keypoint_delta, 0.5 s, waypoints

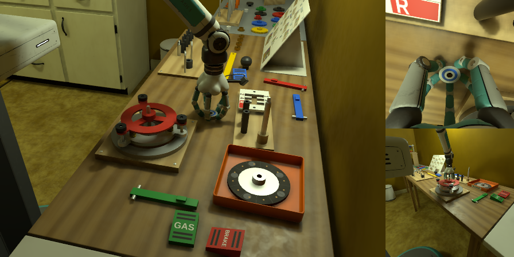R 74 597 969, 0 100 0, -80 0 -59, 42, tips 0 -28 147, 27 -9 148, 17 23 148, -17 24 148, -28 -9 147. Camera 613, 1 56 83, 100 -2 0

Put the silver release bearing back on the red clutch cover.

R500489501488499489514499509t500509494i487504492m492489492r509487491l513505493
